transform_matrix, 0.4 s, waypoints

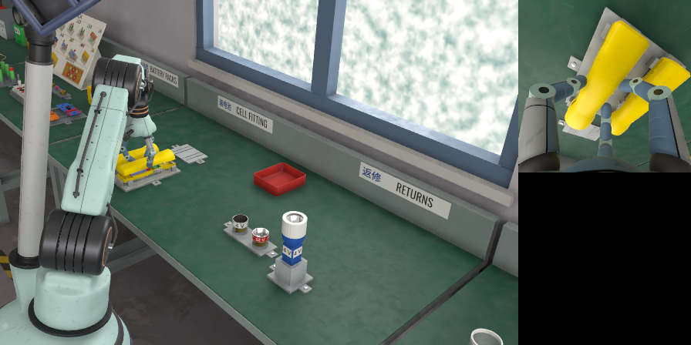R 264 552 62, 1 -1 -100, -23 97 -1, 50, tips 0 -38 146, 25 18 145, -25 18 145. Base. Camera -163 -933 866, 43 76 -49, 88 -48 4
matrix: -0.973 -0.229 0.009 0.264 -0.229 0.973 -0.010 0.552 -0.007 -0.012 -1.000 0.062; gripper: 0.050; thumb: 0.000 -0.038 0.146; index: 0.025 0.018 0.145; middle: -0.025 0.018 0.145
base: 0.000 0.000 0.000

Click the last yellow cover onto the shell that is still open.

matrix: -0.973 -0.228 0.012 0.264 -0.229 0.973 -0.013 0.552 -0.009 -0.015 -1.000 0.050; gripper: 0.035; thumb: 0.000 -0.026 0.143; index: 0.019 0.011 0.142; middle: -0.019 0.011 0.142
